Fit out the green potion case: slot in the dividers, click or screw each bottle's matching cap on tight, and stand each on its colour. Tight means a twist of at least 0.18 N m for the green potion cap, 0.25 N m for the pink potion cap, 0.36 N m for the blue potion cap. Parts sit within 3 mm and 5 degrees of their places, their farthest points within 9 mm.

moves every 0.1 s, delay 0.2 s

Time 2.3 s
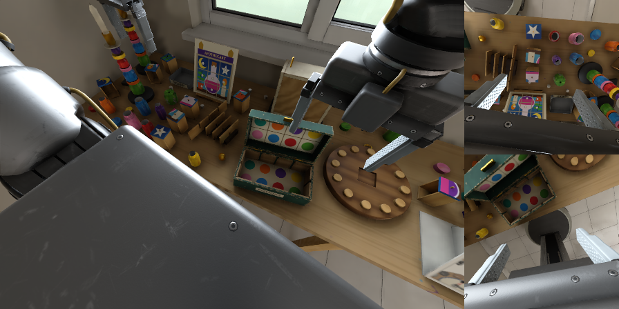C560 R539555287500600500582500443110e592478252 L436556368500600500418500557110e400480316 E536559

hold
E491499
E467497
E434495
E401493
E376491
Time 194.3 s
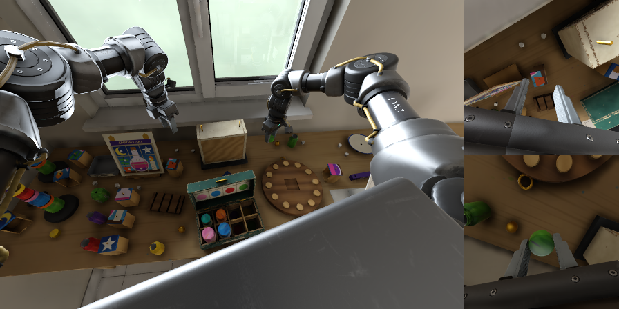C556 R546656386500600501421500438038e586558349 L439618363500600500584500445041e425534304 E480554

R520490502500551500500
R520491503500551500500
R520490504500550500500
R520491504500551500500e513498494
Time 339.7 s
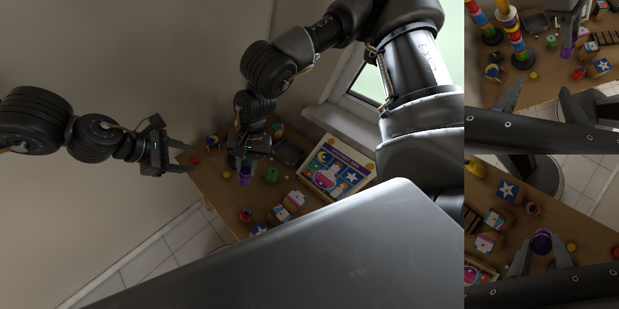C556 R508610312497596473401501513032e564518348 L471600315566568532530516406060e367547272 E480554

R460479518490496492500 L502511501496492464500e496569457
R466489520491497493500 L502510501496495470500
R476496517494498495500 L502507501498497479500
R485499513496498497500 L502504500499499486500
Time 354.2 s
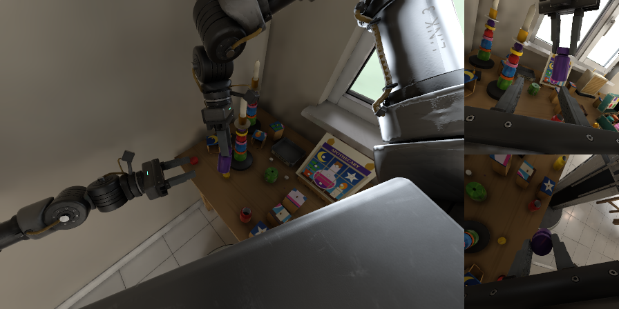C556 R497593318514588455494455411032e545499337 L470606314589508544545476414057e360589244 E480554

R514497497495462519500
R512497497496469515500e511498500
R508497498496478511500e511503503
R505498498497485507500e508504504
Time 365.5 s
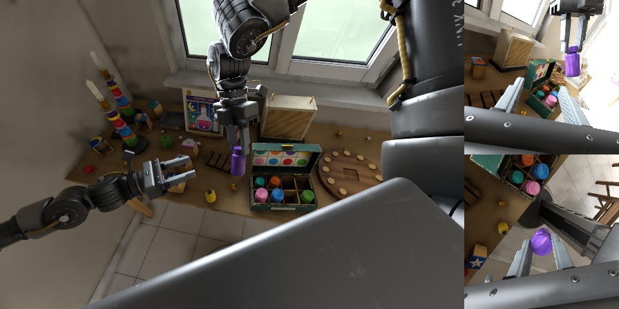C556 R505591316514588455570459441032e554496337 L470606314589508544545476414057e359589243 E480554

B500500487
B500500486
B500500485
B500500484
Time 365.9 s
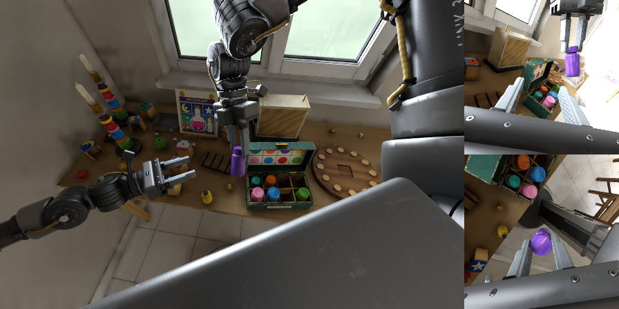C556 R505591316514588455570459441032e553496337 L470606314589508544545476414057e359589243 E480554

B500500484
B500500484
B500500483
B500500483
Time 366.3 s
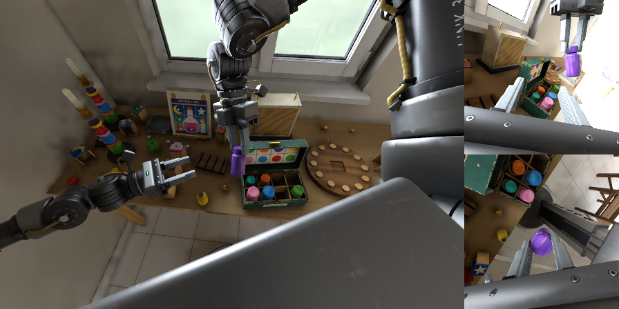C556 R505591316514588455570459441032e553496337 L470606314589508544545476414057e359589243 E480554

B500500482
B500500482
B500500482
B500500482
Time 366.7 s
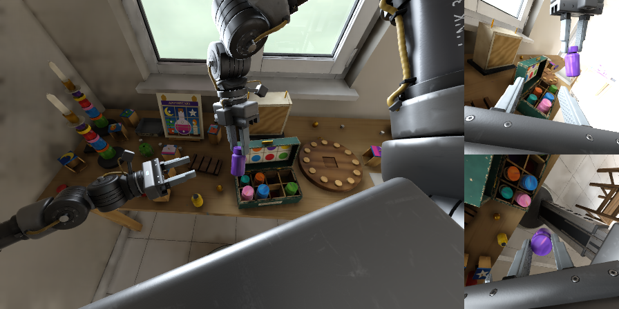C556 R505591316514588455570459441032e553496337 L470606314589508544545476414057e359589243 E480554

B500500482
B500500482
B500500482
B500500483
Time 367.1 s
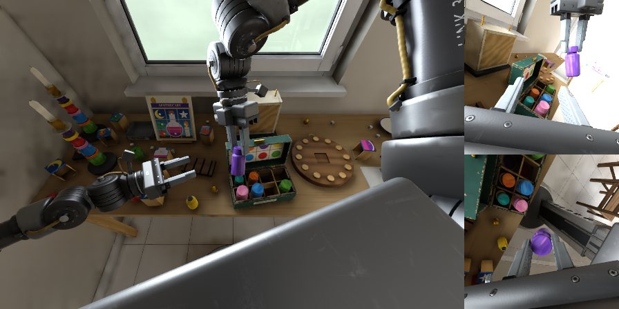C556 R505591316514588455570459441032e553496337 L470606314589508544545476414057e359589243 E480554

B500500484
B500500484
B500500484
B500500484
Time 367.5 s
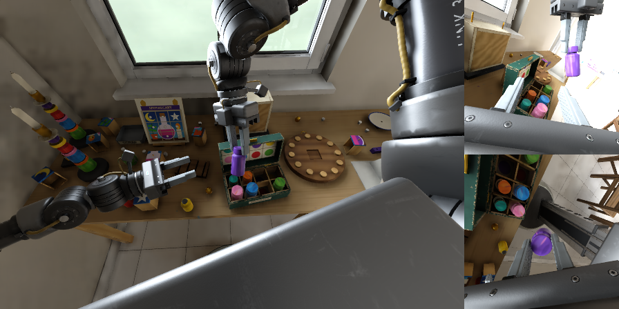C556 R505591316514588455570459441032e553496337 L470606314589508544545476414057e359589243 E480554

B499500485
B499500486
B500500486
B501500487
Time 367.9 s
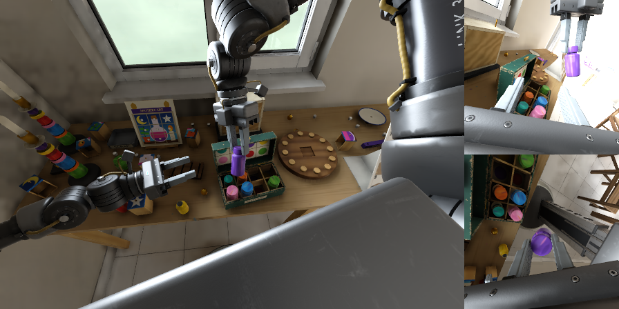C556 R505591316514588455570459441032e553496337 L470606314589508544545476414057e359589243 E480554

B500500488
B500500490
B500500491
B500500491
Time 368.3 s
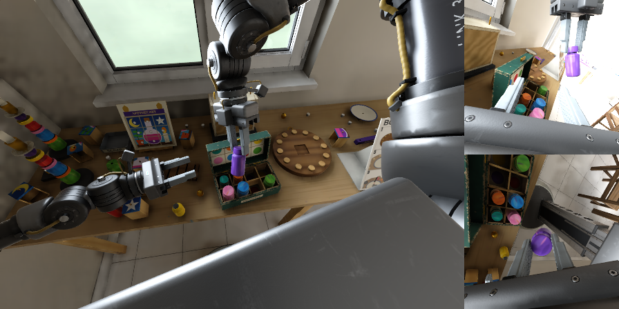C556 R505591316514588455570459441032e554496337 L470606314589508544545476414057e359589243 E480554

B500500492
B500500493
B500500494
B500500495
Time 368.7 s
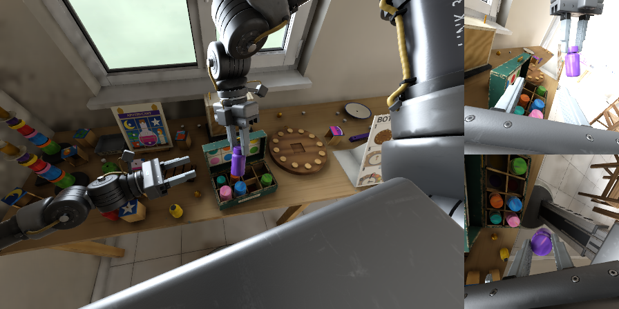C556 R505591316514588456570459441032e554496337 L470606314589508544545476414057e359589243 E480554

B500500497
hold
B500500499
hold
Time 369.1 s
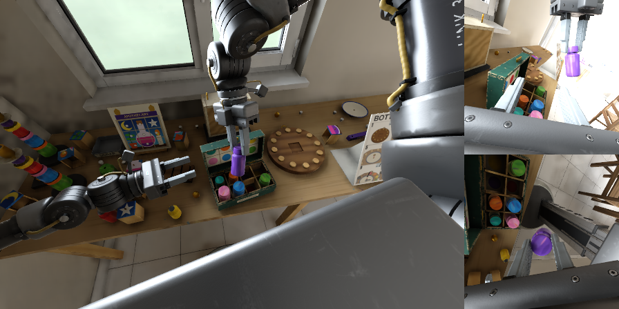C556 R505591316514588455570459441032e554496337 L470606314589508544545476414057e359589244 E480554

hold
R502507504504498501500
R505516508509495502500
R508526514516491503500
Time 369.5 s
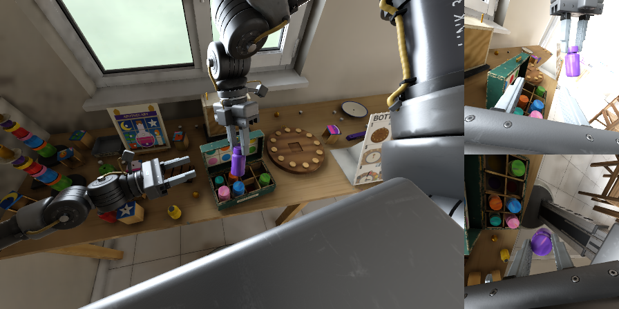C556 R506592317514589457571461441032e554496337 L470606314589508544545476414057e359589244 E480554

R511535519522489503500e493509505
R513543524527486503500e487514508
R514547527529484502500e481522511
R513543525528484501500e476526512
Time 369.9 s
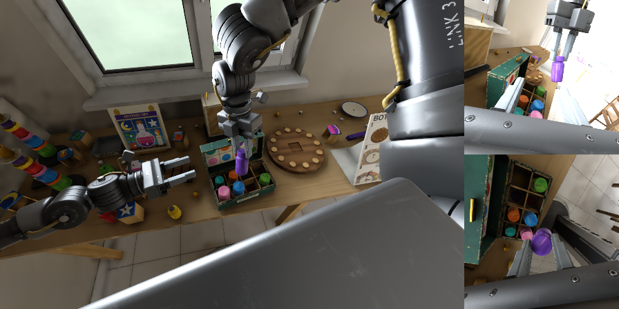C556 R509605324514598485580480444032e551499339 L470606314589508544545476414057e360589244 E480554

R509535520524486501500e474528510
R506525514518490500500e478525509
R503518508512494500500e484524508
R502509504506497500500e492516505
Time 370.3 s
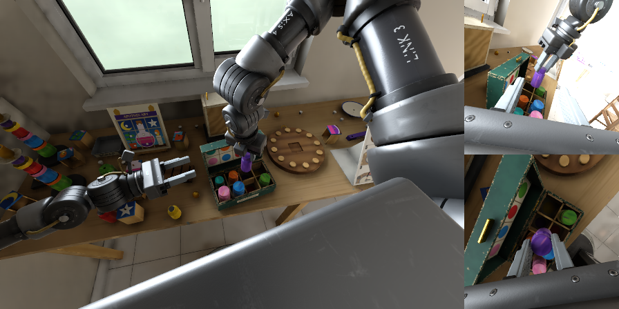C556 R513620332512597520590498457032e542510343 L470606314589508544545476414057e360589244 E480554

Re497506501
hold
hold
hold
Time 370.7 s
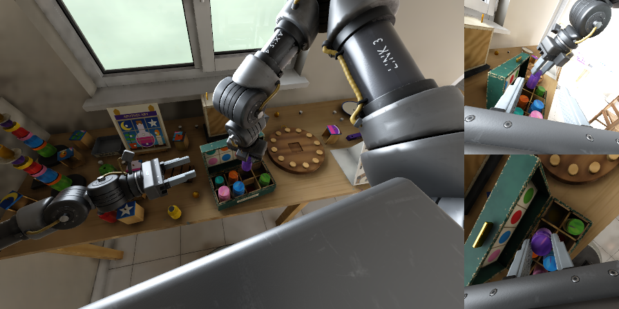C556 R514622333511596525591500459032e540514344 L470606314589508544545476414057e359589244 E480554

hold
R500510500
R500519500501500500500
R500527500
R500530500
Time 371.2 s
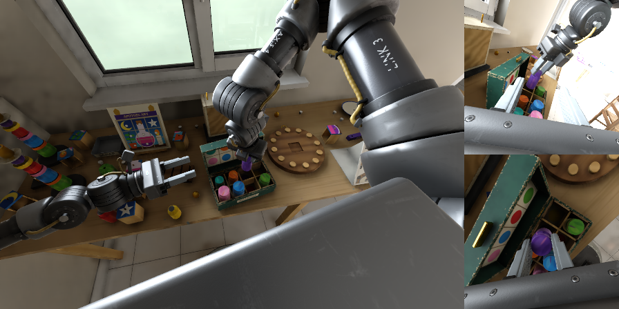C556 R514623334511596525591500459032e539515344 L470606314589508544545476414057e359589244 E480554

R501532500
R501532500
R500528500e499532507
R500523499e502532506
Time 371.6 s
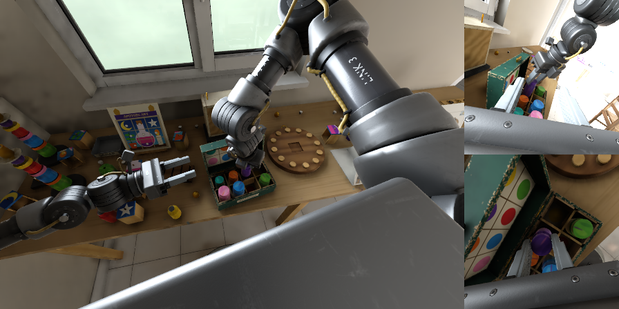C556 R514635333511596526591500459032e536526347 L470606314589508544545476414057e360589244 E480554

R500517500e503524504
R500512500e501515502
R500505500
hold
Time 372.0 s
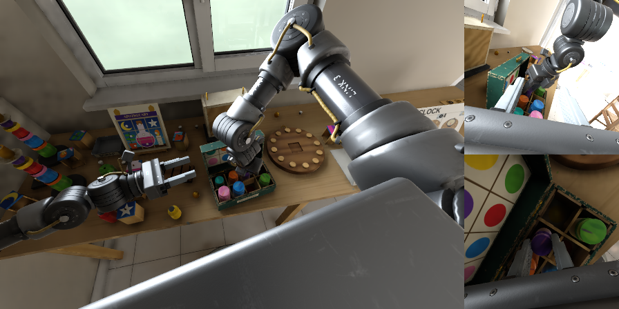C556 R514645333511596526591500459032e536538349 L470606314589508544545476414057e360589244 E480554

hold
hold
R500502499499500500510
R500502499499500500507
hold
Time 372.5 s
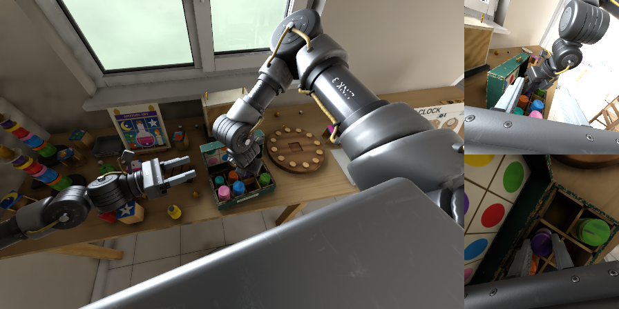C556 R514646334511596526591500459032e536539350 L470606314589508544545476414057e359589244 E480554

hold
R501499500 L499500499
R500493500 L491502496497500501500
R500486500 L481505492494499503500
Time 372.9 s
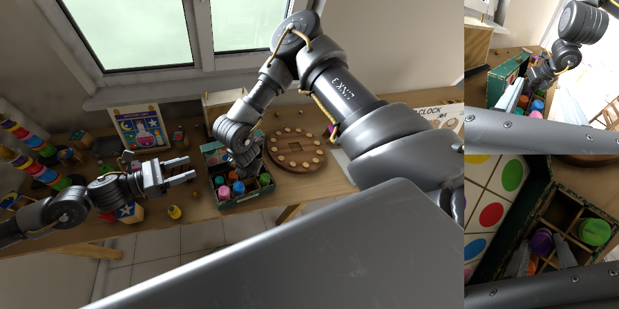C556 R514647333511596526591500459039e536540349 L470606314589508544545476414057e360589244 E480554

R500478500 L466509487490499506500
R500475500 L455512483486499508500
R500478499 L444515482483498509500
R500484500 L438517482481496510500
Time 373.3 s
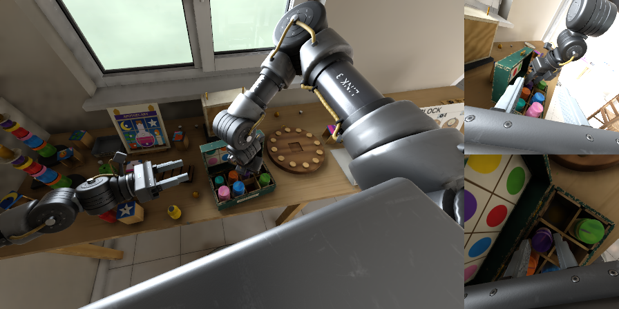C556 R514640334511596526591500459039e537533349 L461608310588517544547470417057e353581235 E480554

R500491500 L436518483481495510500e484464464
L435518485481495510500
L433518486481495511500
L433517487481494511500
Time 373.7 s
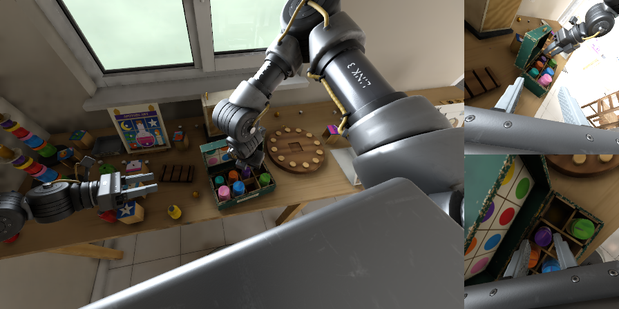C556 R514635334511596526591500459039e538529349 L436615302582539542556456430057e347567220 E480554

L433517487482493511500
L432517487482492511497
L432516487483491512497
L431516487483491512500
